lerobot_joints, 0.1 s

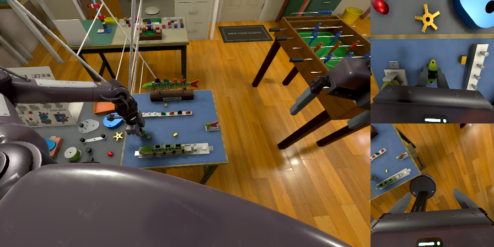R joints -17 139 44 121 -75 47 154, 386 -218 1229, 0 0 -100, 0 -100 0, 110. L joints 79 69 -115 103 -56 -12 48, 383 350 828, 0 0 -100, 96 28 0, 20. Torso joints 804. Base. Head 18 59. Camera 119 22 1499, 49 16 -86, 30 -95 0
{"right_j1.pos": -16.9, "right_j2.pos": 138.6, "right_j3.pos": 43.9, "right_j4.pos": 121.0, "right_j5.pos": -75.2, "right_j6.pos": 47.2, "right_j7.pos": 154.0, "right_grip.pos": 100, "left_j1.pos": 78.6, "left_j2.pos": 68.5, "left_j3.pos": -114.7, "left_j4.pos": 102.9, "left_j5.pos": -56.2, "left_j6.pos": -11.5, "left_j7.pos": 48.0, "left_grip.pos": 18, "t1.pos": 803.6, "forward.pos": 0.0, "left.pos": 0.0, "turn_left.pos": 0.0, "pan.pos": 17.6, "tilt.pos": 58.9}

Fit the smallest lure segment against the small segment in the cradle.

{"right_j1.pos": -16.9, "right_j2.pos": 138.6, "right_j3.pos": 43.9, "right_j4.pos": 121.1, "right_j5.pos": -75.2, "right_j6.pos": 47.1, "right_j7.pos": 154.0, "right_grip.pos": 100, "left_j1.pos": 79.1, "left_j2.pos": 68.8, "left_j3.pos": -114.5, "left_j4.pos": 103.5, "left_j5.pos": -56.8, "left_j6.pos": -11.5, "left_j7.pos": 47.8, "left_grip.pos": 0, "t1.pos": 803.7, "forward.pos": 0.0, "left.pos": 0.0, "turn_left.pos": 0.0, "pan.pos": 17.6, "tilt.pos": 58.9}
